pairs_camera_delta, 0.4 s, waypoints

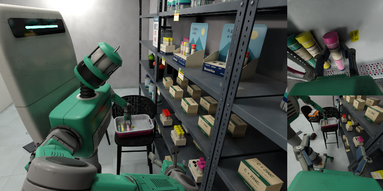R 94 255 691, -5 -5 100, 96 26 6, 116. L -160 319 1749, 1 97 26, 99 -4 13, 26. Base. Camera 1742, 1 -92 -40

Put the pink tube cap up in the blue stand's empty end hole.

R: position x=+0 y=+0 z=+0 | L: position x=+29 y=-126 z=-52 rotation rx=+9.2 ry=+6.9 rz=+1.2 grip=-26 | base forward=+0 left=+0 turn_left=+0.0
